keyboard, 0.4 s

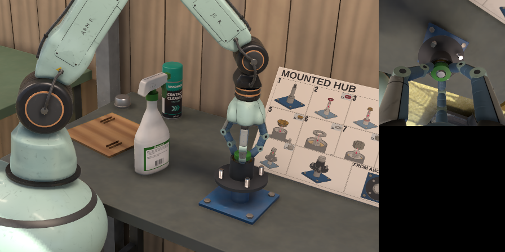R 149 718 1353, 0 100 0, 78 0 -62, 33, tips 0 -26 145, 20 12 144, -22 12 145. Base. Camera 856, 1 43 90, 100 -2 0

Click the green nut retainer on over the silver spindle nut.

> r11 x15 index -1 1 0 middle 1 1 1
